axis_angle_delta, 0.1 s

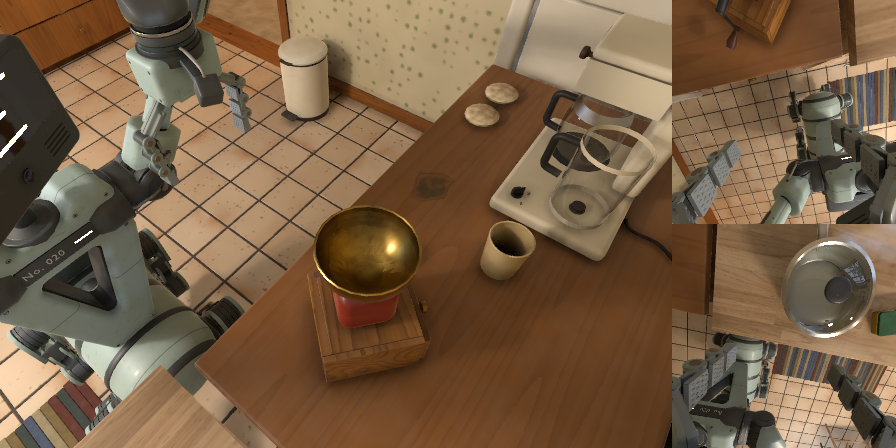R 467 -215 1115, 0 0 -100, 0 -100 0, 116. L 356 215 1135, 0 0 -100, 0 -100 0, 116. Camera 765 -1 1537, -39 46 -80, 78 63 -2

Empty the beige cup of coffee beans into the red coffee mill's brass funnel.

left position: 0.3 1.9 -0.5; rotation: 0.06 -1.00 0.00 2.9
